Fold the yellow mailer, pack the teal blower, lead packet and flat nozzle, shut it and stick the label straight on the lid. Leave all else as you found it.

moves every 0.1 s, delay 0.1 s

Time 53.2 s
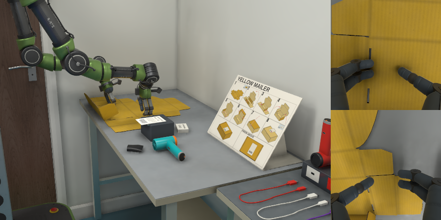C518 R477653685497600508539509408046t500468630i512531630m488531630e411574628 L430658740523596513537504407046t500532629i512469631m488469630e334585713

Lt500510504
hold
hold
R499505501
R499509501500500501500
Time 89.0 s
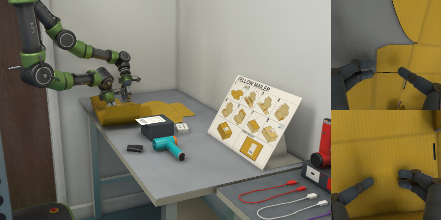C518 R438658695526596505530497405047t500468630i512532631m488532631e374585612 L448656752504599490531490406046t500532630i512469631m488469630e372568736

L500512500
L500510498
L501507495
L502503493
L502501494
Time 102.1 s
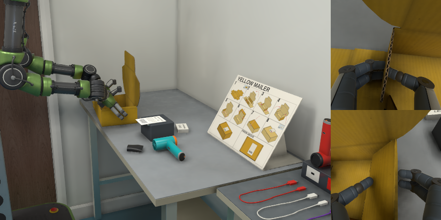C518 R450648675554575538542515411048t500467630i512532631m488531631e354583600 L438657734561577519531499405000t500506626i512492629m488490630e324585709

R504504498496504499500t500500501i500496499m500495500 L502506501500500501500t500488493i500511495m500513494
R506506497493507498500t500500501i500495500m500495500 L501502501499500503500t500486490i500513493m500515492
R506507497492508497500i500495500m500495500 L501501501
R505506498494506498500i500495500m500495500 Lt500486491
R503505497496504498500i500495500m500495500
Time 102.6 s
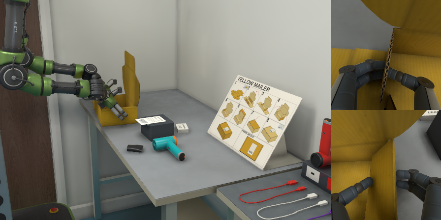C518 R451650674558576529536507407042t500466631i512526631m488525630e355583599 L438657734558579519531500405000t500505626i512492629m488490630e325585709

R502505497497503499500i500499500m500501500
R501505496497502499500t500509497i500496498m500496498
R501505497498502499500t500517493i500491496m500491496
R502505496t500521489i500487494m500487494
R502505496499501500500t500516492i500491496
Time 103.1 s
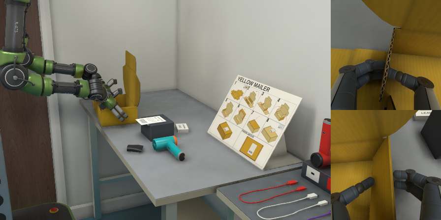C518 R452652672560576523533503405026t500475627i512518628m488518628e355583598 L438657734559579519531500405000t500505626i512492630m488490630e325585709

R501504496t500515493i500488497m500488497
R501504497i500490498
hold
Rt500515493i500490497m500490497
Rm500490497
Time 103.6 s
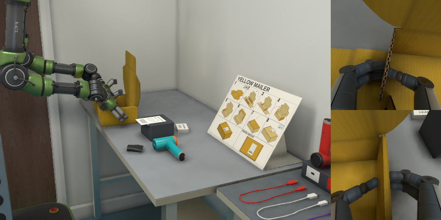C518 R453653671561576522532502405016t500479626i512513627m488513627e355583599 L438657734559579519531500405000t500505626i512492630m488490630e325585709

Ri500490497m500489497
hold
hold
Rt500515492
R500503500502498500500
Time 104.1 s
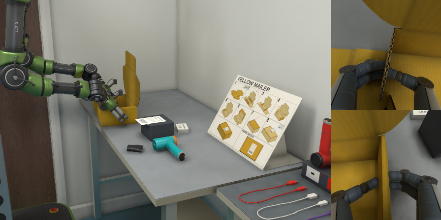C518 R453653671561577521531502405015t500480627i512512627m488512628e355583599 L438657734559579519531500405000t500505626i512492630m488490630e325585709

R500503500505496501500
R500504500506495502500
R501506500506496502500
R500508501t500516491i500490496m500489495
R500510501
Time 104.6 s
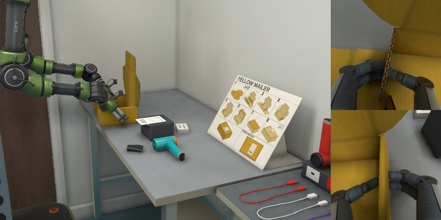C518 R453653671558576528535507407013t500481627i512511627m488511628e355584600 L438657734559579519531500405000t500505626i512492630m488490630e325585709

R500512501501499500500
R500513501
R499513500499500500500
R499513500498501500500
R499512500497502499500i500490497m500489497
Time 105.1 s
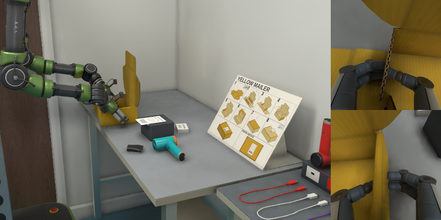C518 R453655671558576528535507407005t500487624i512509626m488509626e356584601 L438657734559579519531500405000t500505626i512492630m488490630e325585709

R498512501497503498500
hold
hold
hold
R499506501498502500500
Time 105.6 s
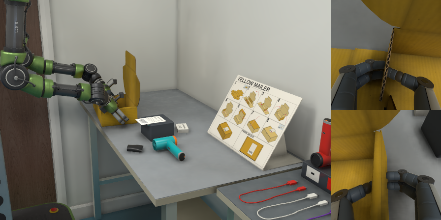C518 R453655670559577526534505406005t500486624i512508627m488508627e356584600 L438657734559579519531500405000t500505626i512492630m488490630e325585709

R499502500498501502500t500508497i500493498m500492498
R499500500497502502500t500506498i500495499m500494498
R499499500497502503500t500505498i500496499m500495498
R500498501495502506500t500504498i500497499m500496498
R500497501493503510500t500503499
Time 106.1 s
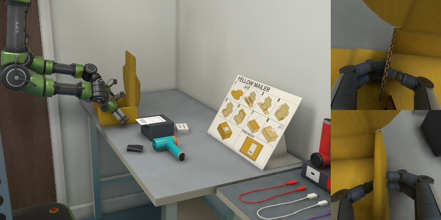C518 R453655670556580522533504406005t500486625i512508628m488508629e357584601 L438657734559579519531500405000t500505626i512492630m488490630e325585709

R500498501491504508500t500503500i500497500m500496499
R500498500490505503500m500496498
R499499500493504500500t500502500i500498500m500497498
Rm500497498
Lt500487491i500514492m500516490
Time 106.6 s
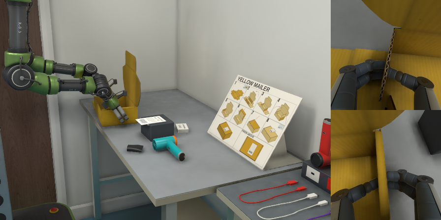C518 R453654670551586510527495404006t500486627i512508629m488508630e360584601 L438657734559579519531500405000t500505626i512492630m488490630e325585709

Rm500496498
hold
R500501500500500499500
R500501500502500493500
R500502500504500488500
R499503500503500489500
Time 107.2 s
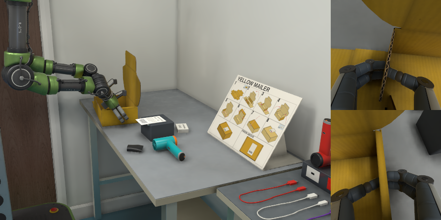C518 R453654670556582511527495404006t500486627i512509629m488508630e358584600 L438657734559579519531500405000t500505626i512492630m488490630e325585709

R499505500t500503499i500497499
R499509500i500496499m500495498
R499514500t500504498i500496498m500495497
R499518499i500495498
R499522499t500503499i500496498m500495498
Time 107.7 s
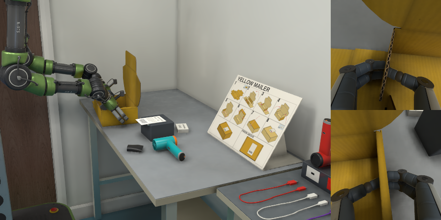C518 R453655670559580512526495404004t500487626i512508629m488508629e358584599 L438656734559579519531500405000t500505626i512492630m488490630e325585709

hold
R499520499 L501503500499500501500
hold
hold
hold
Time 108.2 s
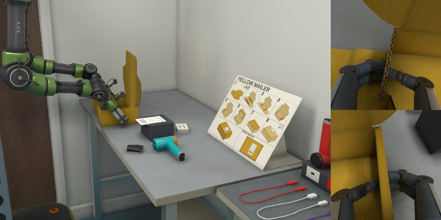C518 R453656670557581510525495403005t500487626i512508629m488508629e359584600 L438656734559579519531500405000t500505626i512492630m488490630e325585709

R500505500504497494500t500502500i500497499m500496499 Lt500493496i500507496m500509496
R500495501506496492500t500501500 Lt500499500i500501500m500501500
R500494501506496492500t500501500i500497499m500497499 Lt500502500i500499500m500499500
R500495501t500501500i500498499m500497499 L499500499t500503500i500497500m500497500
Rt500500501m500497499 L493488497499500502500t500504500i500496500m500496500
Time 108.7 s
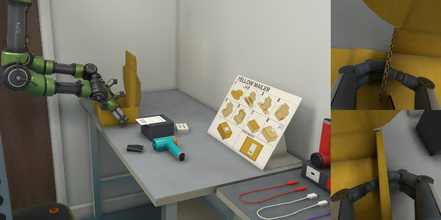C518 R454655670560578515528497404006t500486627i512509630m488509630e357584599 L438657734558579518531500405001t500508627i512491630m488489631e325586709

R499497501i500498499m500498499 L485473494499500505500t500509501i500491500m500492500
Rt500499500i500499499 L477459492498501508500t500517502i500484500m500485500
Rt500499500i500499500m500499499 L473453492497501510500t500521502i500481500m500483500
Ri500499500m500499500 L474454496495501513500
R500500498i500500501 L478460501493500516500t500509501
